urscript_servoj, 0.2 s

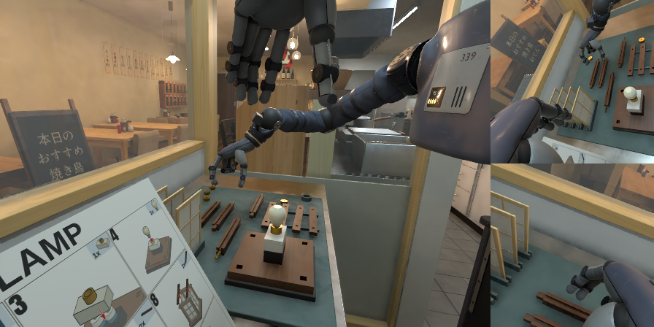R joints 42 51 -55 109 37 -60 72, 564 -190 144, 6 35 -94, 98 -19 0, 64, tips 15 8 124, 24 86 126, 6 86 125, -10 41 66, -21 39 60. L joints 62 60 -32 116 98 -90 -9, 451 229 387, 0 0 -100, -50 87 0, 96, tips 15 12 123, 21 -106 124, 4 -106 125, -13 -107 122, -28 -104 102. Torso joints 766. Base. Camera 482 520 380, 4 -97 -24, -100 -5 2
servoj([0.7294, 0.8837, -0.9533, 1.9040, 0.6397, -1.0550, 1.2494]) # right
rq_move(86) # right
set_thumb([0.015, 0.008, 0.124]) # right
set_index([0.024, 0.086, 0.126]) # right
set_middle([0.006, 0.086, 0.125]) # right
set_ring([-0.010, 0.041, 0.066]) # right
set_little([-0.021, 0.039, 0.060]) # right
servoj([1.0838, 1.0427, -0.5535, 2.0194, 1.7084, -1.5622, -0.1505]) # left
rq_move(0) # left
set_thumb([0.015, 0.012, 0.123]) # left
set_index([0.021, -0.106, 0.124]) # left
set_middle([0.004, -0.106, 0.125]) # left
set_ring([-0.013, -0.107, 0.122]) # left
set_little([-0.028, -0.104, 0.102]) # left
set_torso([0.766])
set_base([0.000, 0.000, 0.0000])

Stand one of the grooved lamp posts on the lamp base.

servoj([0.6817, 0.9214, -0.9349, 1.7350, 0.7498, -0.8166, 1.1247]) # right
set_middle([0.006, 0.086, 0.126]) # right
set_little([-0.021, 0.040, 0.059]) # right
servoj([1.0850, 1.0414, -0.5545, 2.0190, 1.7077, -1.5635, -0.1498]) # left
set_base([0.000, 0.000, -0.0003])
